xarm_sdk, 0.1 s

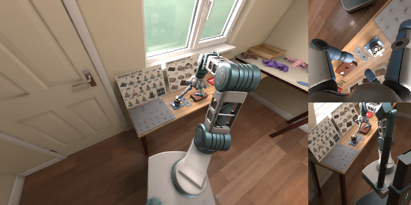R 570 -137 939, 0 0 -100, 89 45 0, 44, tips 0 -32 128, 124 0 138, 0 31 128, -124 0 138. Base. Head -1 50. Camera 17 162 1498, 64 -1 -77, -1 -100 0
arm.set_servo_cartesian([569.7, -136.7, 939.3, -179.9, -0.4, 116.6])
arm.set_gripper_position(235)
arm.move_thumb(0.0, -31.9, 128.1)
arm.move_index(124.1, 0.0, 138.0)
arm.move_middle(0.0, 31.4, 127.7)
arm.move_ring(-123.7, 0.0, 137.9)
base.move(0.0, 0.0, 0.0)
head.move(-0.7, 50.1)

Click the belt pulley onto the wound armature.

finish()
